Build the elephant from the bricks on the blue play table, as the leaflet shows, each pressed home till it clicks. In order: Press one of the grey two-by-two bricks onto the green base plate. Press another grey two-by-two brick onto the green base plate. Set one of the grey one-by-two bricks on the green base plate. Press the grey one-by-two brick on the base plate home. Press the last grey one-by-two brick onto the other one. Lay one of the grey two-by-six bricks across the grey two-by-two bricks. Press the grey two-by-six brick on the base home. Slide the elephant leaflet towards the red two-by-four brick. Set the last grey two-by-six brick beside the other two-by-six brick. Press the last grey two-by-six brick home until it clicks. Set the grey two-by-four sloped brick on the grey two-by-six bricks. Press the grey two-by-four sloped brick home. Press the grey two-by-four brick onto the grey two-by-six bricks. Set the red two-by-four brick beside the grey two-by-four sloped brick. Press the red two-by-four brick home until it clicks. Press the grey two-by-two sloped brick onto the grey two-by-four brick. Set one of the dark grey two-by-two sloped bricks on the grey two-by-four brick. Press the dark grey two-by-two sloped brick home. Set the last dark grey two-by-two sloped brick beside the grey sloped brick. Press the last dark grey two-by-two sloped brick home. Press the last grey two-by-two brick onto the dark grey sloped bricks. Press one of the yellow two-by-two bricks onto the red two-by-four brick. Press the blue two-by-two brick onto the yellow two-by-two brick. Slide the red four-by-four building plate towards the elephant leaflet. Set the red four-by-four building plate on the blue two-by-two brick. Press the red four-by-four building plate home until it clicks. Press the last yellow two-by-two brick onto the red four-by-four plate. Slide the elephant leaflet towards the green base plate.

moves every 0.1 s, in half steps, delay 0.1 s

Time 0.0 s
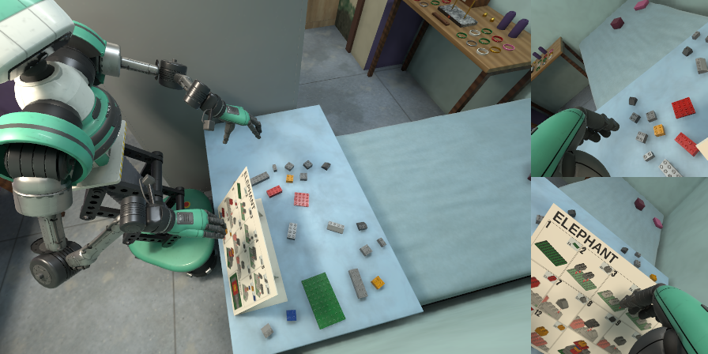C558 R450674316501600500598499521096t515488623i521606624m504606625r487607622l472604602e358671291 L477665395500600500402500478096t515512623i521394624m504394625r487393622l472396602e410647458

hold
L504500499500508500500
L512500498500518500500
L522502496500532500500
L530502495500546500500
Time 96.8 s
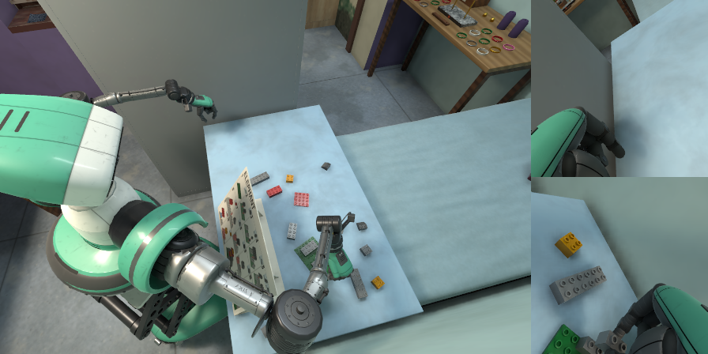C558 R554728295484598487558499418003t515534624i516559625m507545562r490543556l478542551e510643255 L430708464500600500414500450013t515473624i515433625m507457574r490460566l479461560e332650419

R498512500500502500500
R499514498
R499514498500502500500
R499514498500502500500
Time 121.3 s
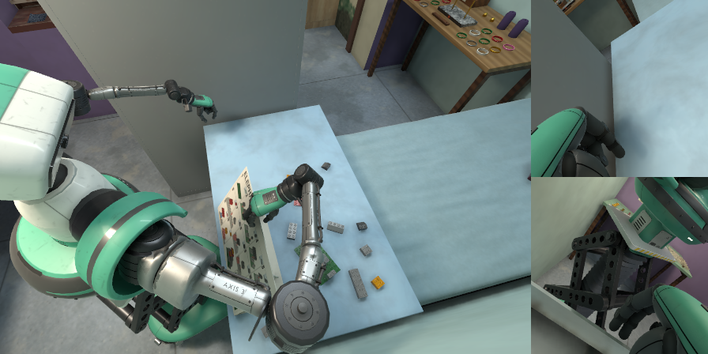C558 R491681324480598495405479478025t515526624i523567625m507566625r490540565l479539559e510622257 L430708464500600500414500450013t515473624i515433625m507457574r490460566l479461560e338635414

Rt500505500i500496500m500496500
Rt500504500i500496500m500496500
Rt500505500i500496500m500496500
Rt500505500i500495500m500496500
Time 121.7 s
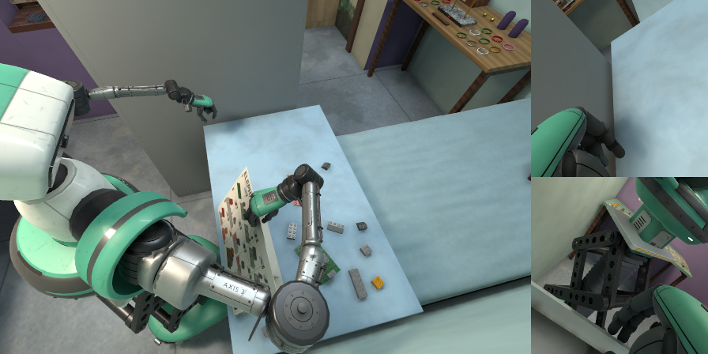C558 R491681324480598495405479478015t515532624i523562625m507561625r490540565l479539559e510622257 L430708464500600500414500450013t515473624i515433625m507457574r490460566l479461560e338635414

Rt500505500i500495500m500495500
Rt500505500i500495500m500501500
Rt499505500i500501500
Rt499505500i500502500
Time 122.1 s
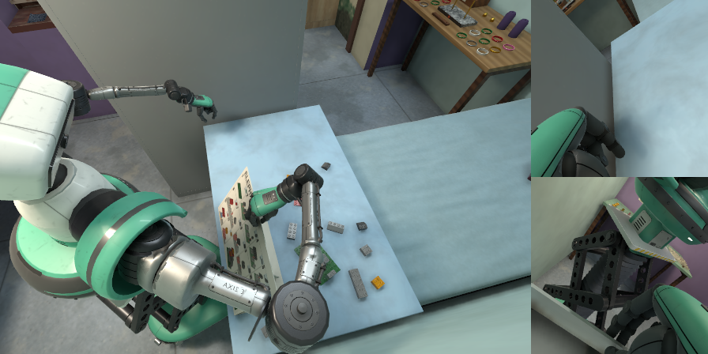C558 R491681324480598495405479478006t516537625i524558626m507557625r490540565l479539559e510622257 L430708464500600500414500450013t515473624i515433625m507457574r490460566l479461560e338635414

Rt500501500i500498500m499499500
Rt501509496i499492498m499494498r500501499l500500499
Rt502517492i498488496m499490496r500500497l501500497
R498500501t503522490i497486495m499488495
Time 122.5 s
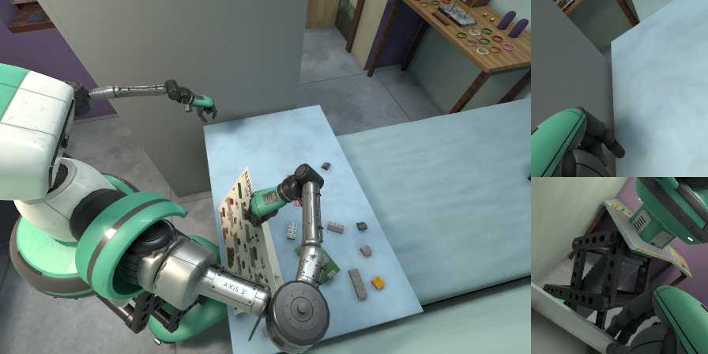C558 R492681324480598495405479478002t515541624i524557626m506558625r490540565l479539559e510622257 L430708464500600500414500450013t515473624i515433625m507457574r490460566l479461560e338635414

R496498517500502500500i497488495m500491496r500500497
R491498535500506500500r500500497l501500498
R484498556500512500500t503522490l501500498e512510536
R481498569500514500500i499490496r500500497l500500498
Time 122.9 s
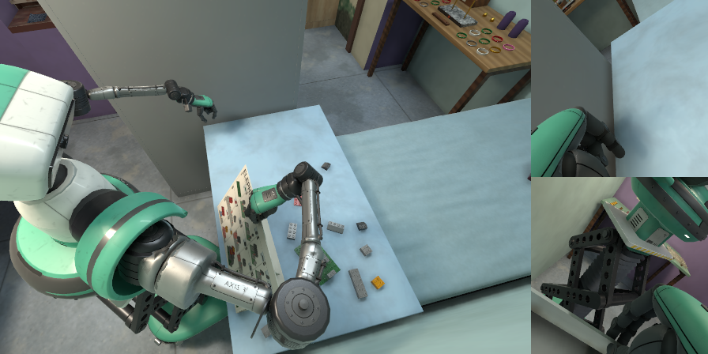C558 R491681326480598495405479479000t515541624i523555625m506555624r490540562l479539556e511623259 L430708464500600500414500450013t515473624i515433625m507457574r490460566l479461560e338635414

R478498579500516500500r500501497l500500498
R477500585500518500500
R477500587502520499500i498492497m498490495r500501498l500501498
R476498589502518499500
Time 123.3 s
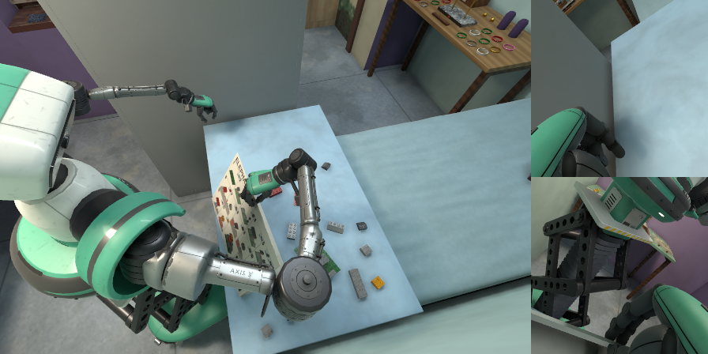C558 R487681343479598497403478490000t514541624i524553625m507557625r490541558l479539553e514627270 L430708464500600500414500450013t515473624i515433625m507457574r490460566l479461560e338635414

R476498589502514499500i498493497m498488494r500501498
R476500589
R478500589t506522490i499494497m499486493r500501499l500501499
R478500589e492510584
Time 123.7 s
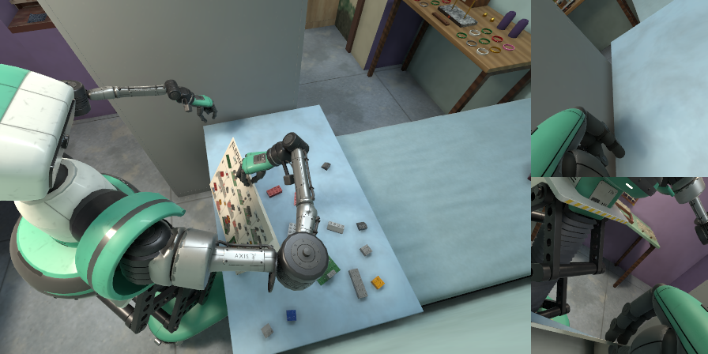C558 R483681361479598499402479499000t513541624i523552624m506559625r490541557l479540552e514631284 L430708464500600500414500450013t515473624i515433625m507457574r490460566l479461560e338635414

R476500589500502498500e487504587
R476500589i498495498r499501499l500501499
R476500589
R477500587
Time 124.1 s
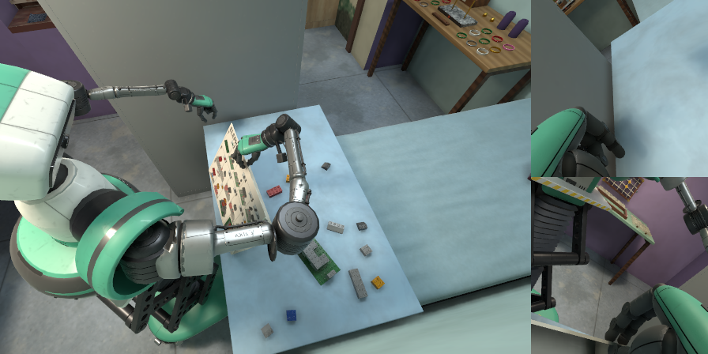C558 R478681379479598499402479499000t513541624i524552624m505559625r490542556l478541551e512633302 L430708464500600500414500450013t515473624i515433625m507457574r490460566l479461560e338635414

R477500587
R477500583
R480500573
R485500562
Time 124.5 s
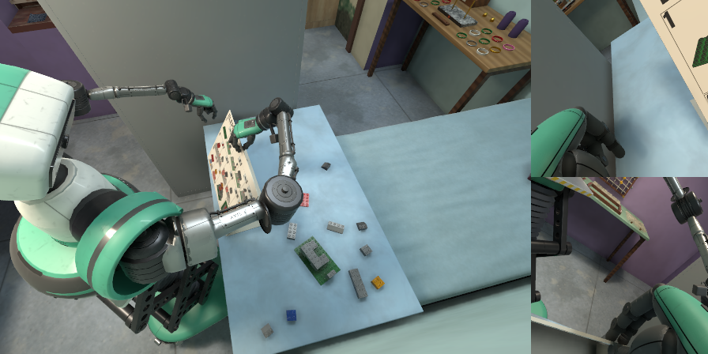C558 R474681395478598499402478499000t514541624i523553624m505558625r490543556l478542551e504634320 L430708464500600500414500450013t515473624i515433625m507457574r490460566l479461560e338635414

R488500549
R491502537
R495502521
hold
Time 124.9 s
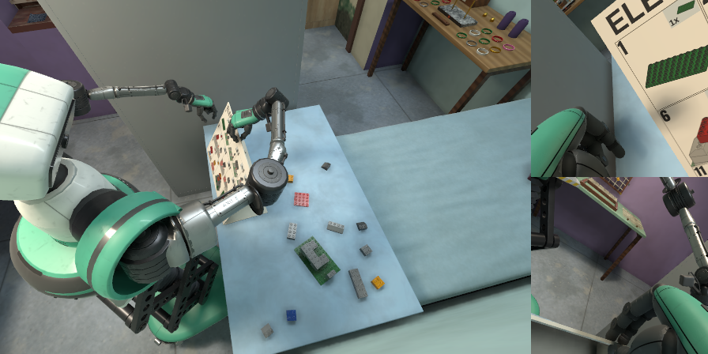C558 R472681407479598499402479499000t514541624i523553624m505558625r490543556l478542551e497634331 L430708464500600500414500450013t515473624i515433625m507457574r490460566l479461560e338635414

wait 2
Rt503511496i500497499m500493497
Rt500499500i500499500m500499500
Ri500501500m500501500
Rt500499500i500502500m500502500
Rt500499500i500503500m500503500
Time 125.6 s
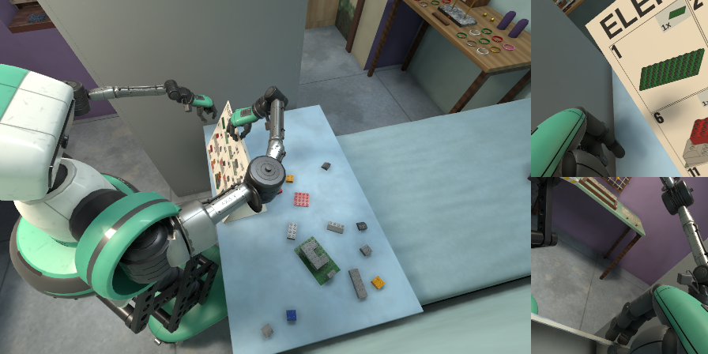C558 R471681409479598500402479499002t513539624i523554625m505559625r490543556l478542551e496634332 L430708464500600500414500450013t515473624i515433625m507457574r490460566l479461560e338635414

Rt500498500i500503500m500503500
Rt501490500i500510500m500509500r500500503l501499503
Rt501484500i500515500m500513500r500499504l500499503
Rt501481500i500518501m501516500r500498507l501498506
Rm501509500r500499504l500499503
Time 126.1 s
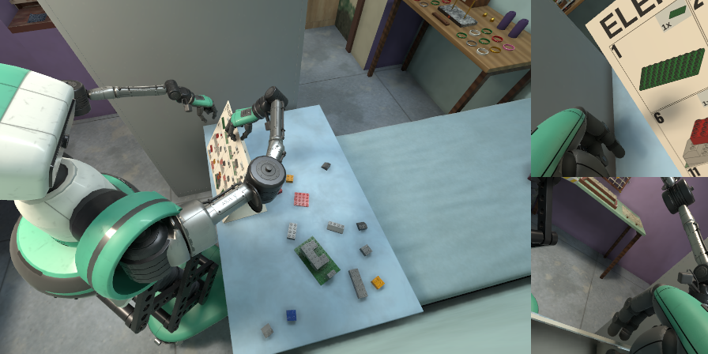C558 R471681409479598500402479500020t514531624i523564625m505568625r490542558l478541553e496634332 L430708464500600500414500450013t515473624i515433625m507457574r490460566l479461560e338635414

Rm501503500
Rr500500502l500500502
hold
Rr500500502
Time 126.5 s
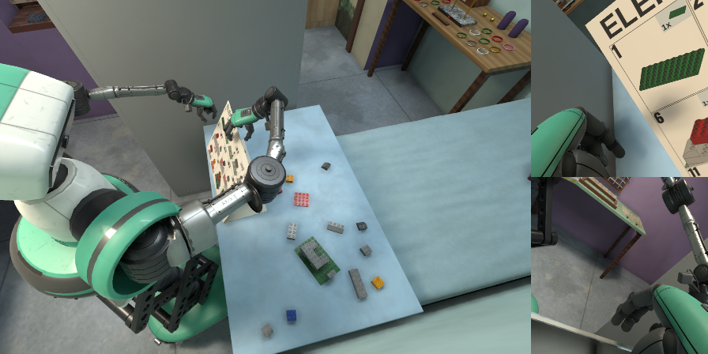C558 R471681409479598500402479500044t514518624i523576626m506576625r490541563l478540557e496634332 L430708464500600500414500450013t515473624i515433625m507457574r490460566l479461560e338635414

Rr500500502l501500502
Rr500500502
hold
Rr500499501l500499501
R500492500
R504482501
R508466500e506478499
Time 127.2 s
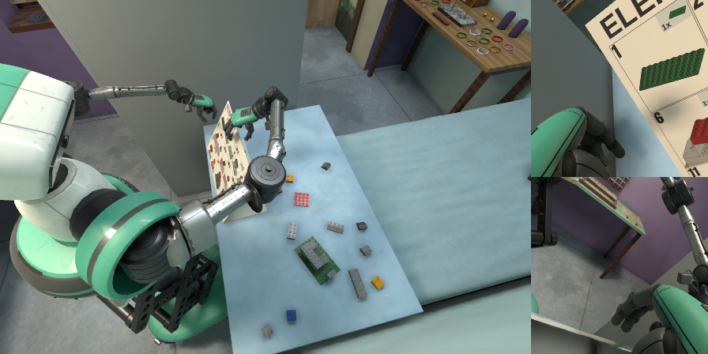C558 R471680409479598500402479500044t514518624i523576626m506576625r490540566l478539560e496634332 L430708464500600500414500450013t515473624i515433625m507457574r490460566l479461560e338635414

R512448501
R511438499
R504438499
R500444500
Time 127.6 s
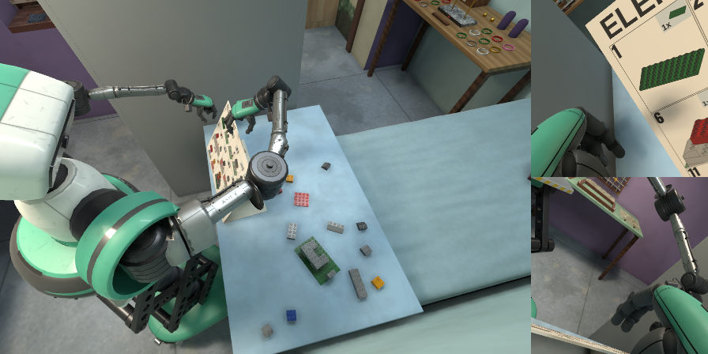C558 R473670409479598500402479500044t514518624i523576626m506576625r490540566l478539560e498629332 L430708464500600500414500450013t515473624i515433625m507457574r490460566l479461560e338635414

R498450500
R500462500
R500482500
hold
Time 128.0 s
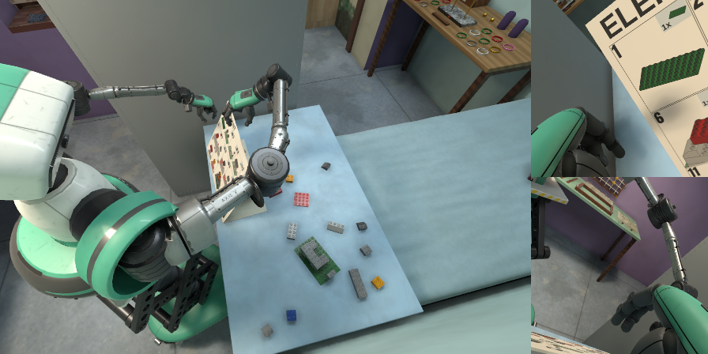C558 R473661409479598500402479500044t514518624i523576626m506576625r490540566l478539560e498625332 L430708464500600500414500450013t515473624i515433625m507457574r490460566l479461560e338635414

hold
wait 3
Rt501497501i500505501m499496498
Rt500488502i497514502m499480487
Rt500478501i495522500m499472471
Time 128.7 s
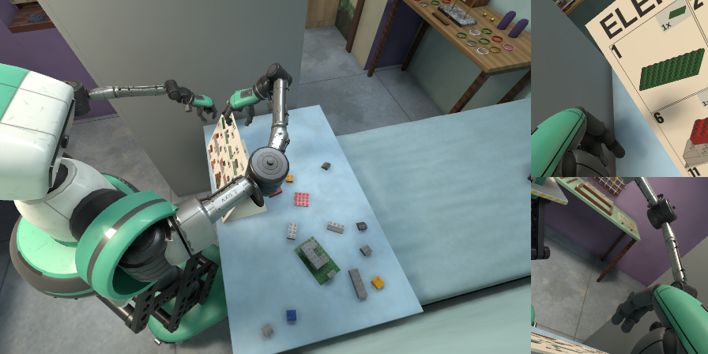C558 R473661409479598500402479500046t515516624i523579626m506574624r490540566l478539560e498625332 L430708464500600500414500450013t515473624i515433625m507457574r490460566l479461560e338635414

Rt500476499i493521498m500473458
Rt501482497i495516496m501487464
Ri497508497m501495481
Rm500498493
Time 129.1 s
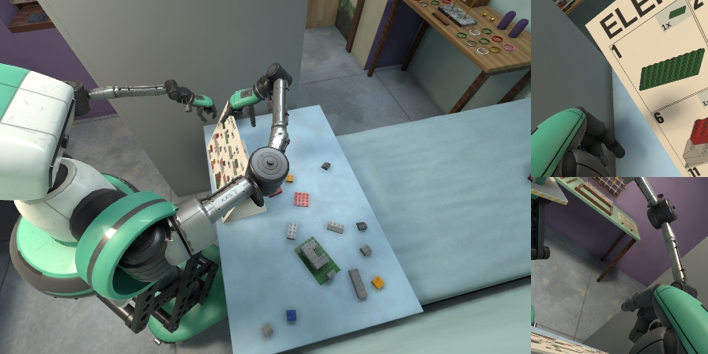C558 R473661409479598500402479500068t515491624i516603625m506544580r490540566l478539560e498625332 L430708464500600500414500450013t515473624i515433625m507457574r490460566l479461560e338635414

Ri499503499m500500496
Rt500499500
hold
hold
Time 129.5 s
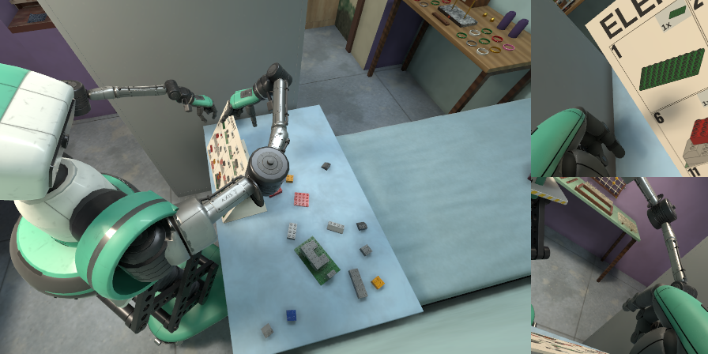C558 R473661409479598500402479500072t515488623i515605624m506544574r490540566l478539560e498625332 L430708464500600500414500450013t515473624i515433625m507457574r490460566l479461560e338635414

R515508489500514500500
R530520479500530498500e545508443
R552532465500546498500
R564540458500558498500
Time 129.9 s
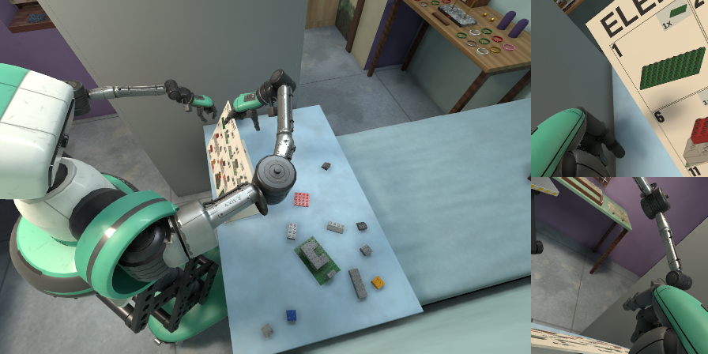C558 R477664407481598502403480513072t515488623i515605624m506544574r490540566l478539560e502626326 L430709465500600500414500450013t515473624i515433625m507457574r490460566l479461560e338635414

R574546452499568498500
R574550450499572498500
R575552448499574498500e531500374
R575552448499574498500e520492384
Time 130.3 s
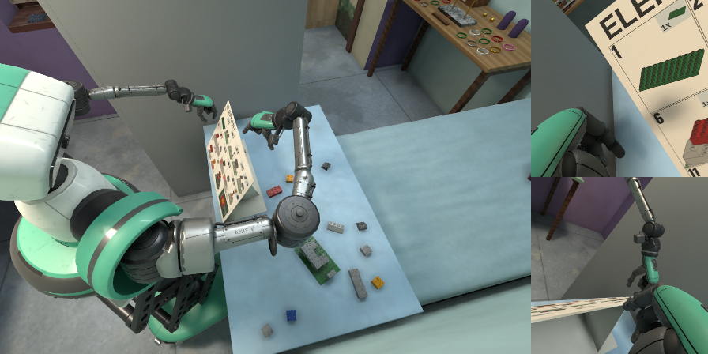C558 R492673397485598510419482557072t515488623i515605624m506544574r490540566l478539560e512629302 L430708464500600500414500450013t515473624i515433625m507457574r490460566l479461560e338635414

R576550451499574498500e510488393
R576552453499574498500
R576550453497574497500
R574552450496572499500
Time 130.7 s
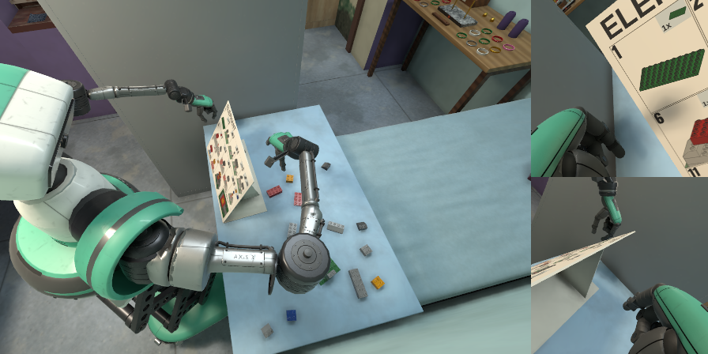C558 R507684387493599514459484590072t515488623i515605624m506544574r490540566l478539560e515627280 L430708464500600500414500450013t515473624i515433625m507457574r490460566l479461560e338635414

R574552452496572499500
R574552452496574499500
R573550454496574499500
R576550453496574499500
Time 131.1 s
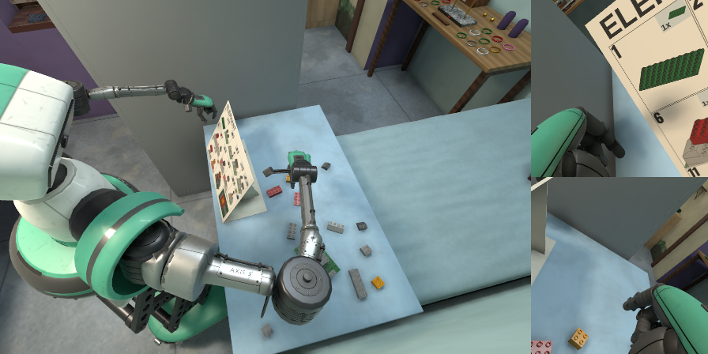C558 R523695377501599513509487599072t515488623i515605624m506544574r490540566l478539560e513625268 L430708464500600500414500450013t515473624i515433625m507457574r490460566l479461560e338635414

R577550455498574500500
R577552455498576501500
R579552454496576501500
R577552453496576501500
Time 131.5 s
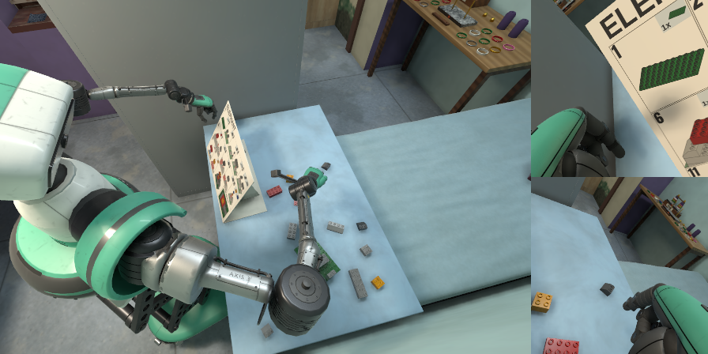C558 R536704368505599510551489585072t515488623i515605624m506544574r490540566l478539560e512627264 L430708464500600500414500450013t515473624i515433625m507457574r490460566l479461560e338635414

R577552453496576501500
R576552449496576501500e503520530
R574546442498576501500e503518530
R568540434498576501500e502518525
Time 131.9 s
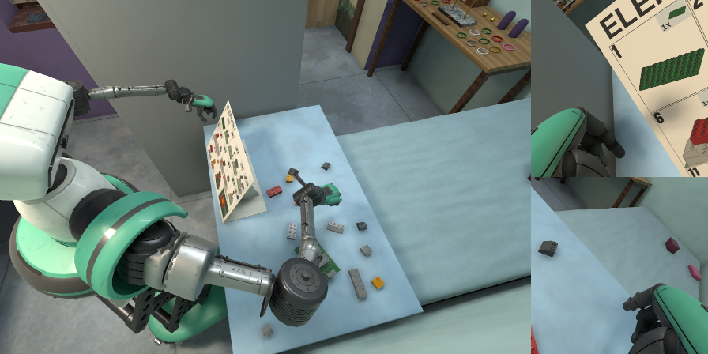C558 R554716356507600504590492542072t515488623i515605624m506544574r490540566l478539560e512631268 L430708464500600500414500450013t515473624i515433625m507457574r490460566l479461560e338635414

R558536424498574501500
R550528415498574501500
R541520407497576503500
R534514403499576504500
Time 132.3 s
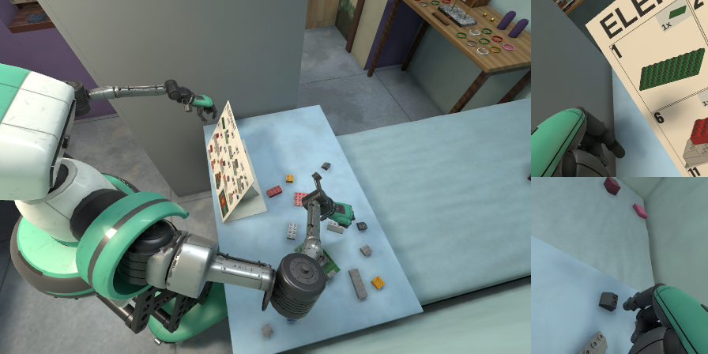C558 R565723340506600500599494491072t515488623i515605624m506544574r490540566l478539560e512634271 L430708464500600500414500450013t515473624i515433625m507457574r490460566l479461560e338635414

R529512400499574504500
R527510399500574502500
R527510399500574502500
R527510399501574502500
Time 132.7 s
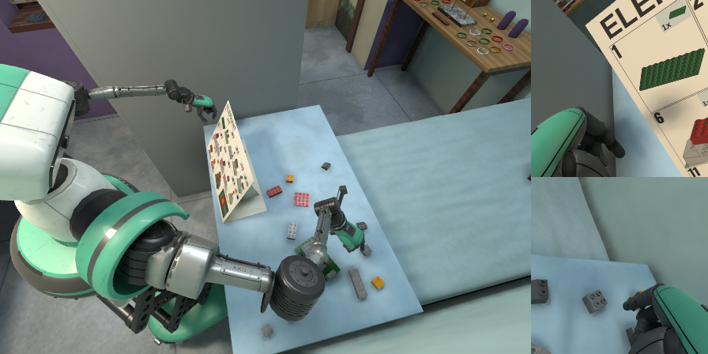C558 R570725322503600498585496447072t515488623i515605624m506544574r490540566l478539560e512635270 L430708464500600500414500450013t515473624i515433625m507457574r490460566l479461560e338635414

R527510399501572502500e501502506
R526510401501570502500
R523512413501566502500
R519518424501556502500
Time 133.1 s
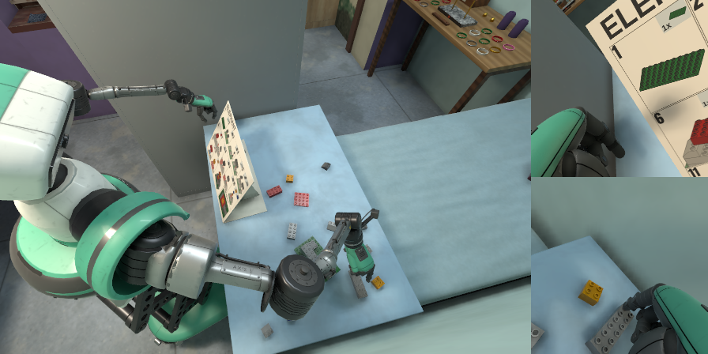C558 R576728299501600499542499409072t515488623i515605624m506544574r490540566l478539560e512636271 L430708464500600500414500450013t515473624i515433625m507457574r490460566l479461560e338635414

R513522448500538500500
R508526467500522500500
R504518484
hold
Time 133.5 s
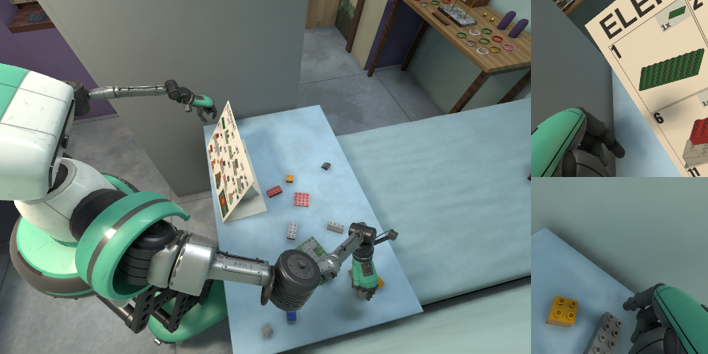C558 R578733289500600500519500402072t515488623i515605624m506544574r490540566l478539560e511640275 L430708464500600500414500450013t515473624i515433625m507457574r490460566l479461560e338635414

hold
R500500500
hold
R500502500
R498514500
R497528497
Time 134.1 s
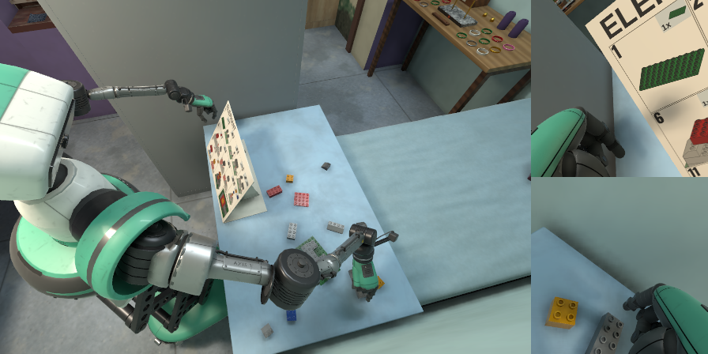C558 R578733289500600500519500402072t515488623i515605624m506544574r490540566l478539560e511641275 L430708464500600500414500450013t515473624i515433625m507457574r490460566l479461560e338635414

R496534499
R500528500
R500518500
R500510500
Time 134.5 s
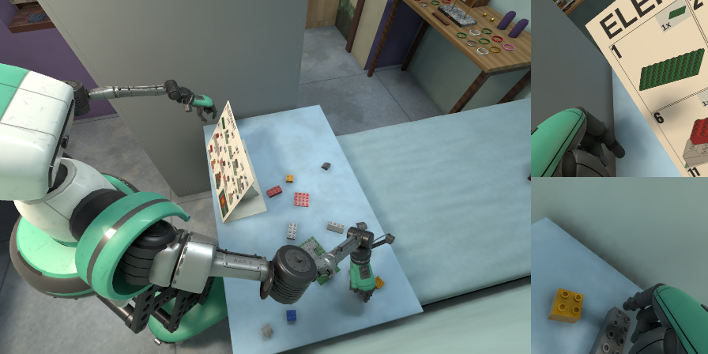C558 R578739289500600500519500402072t515488623i515605624m506544574r490540566l478539560e510645279 L430708464500600500414500450013t515473624i515433625m507457574r490460566l479461560e338635414

R500504498
hold
hold
hold
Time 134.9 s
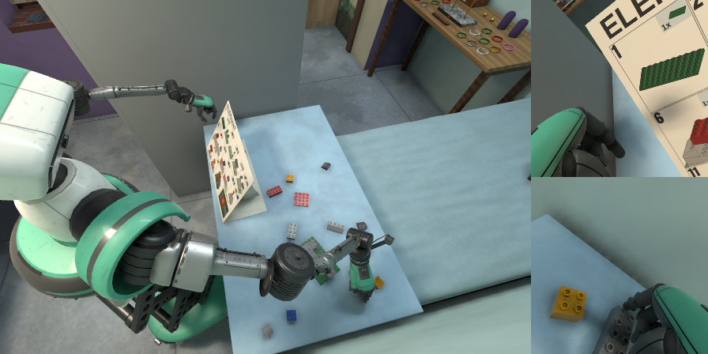C558 R578740288500600500519500402072t515488623i515605624m506544574r490540566l478539560e509646280 L430708464500600500414500450013t515473624i515433625m507457574r490460566l479461560e338635414

R500500500500502500500t500506501i500495501
Ri500490501
R500498502t500506501i500495501
Rt500506502i500494502
Rt500515504i500486503m500500498r500501498l501501498
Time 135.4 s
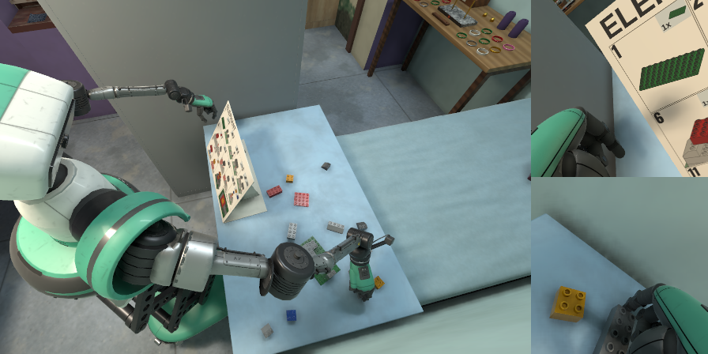C558 R578741288500600500518500402067t515490623i515600624m506544574r490540566l478539560e509646280 L430708464500600500414500450013t515473624i515433625m507457574r490460566l479461560e338635414

Rt500522504i501475503m500500497r500500497
Rt500525504i501473503m500500497l501501497
Rt500526504m500500497r500500497
Rm500500497r500500497l501500498
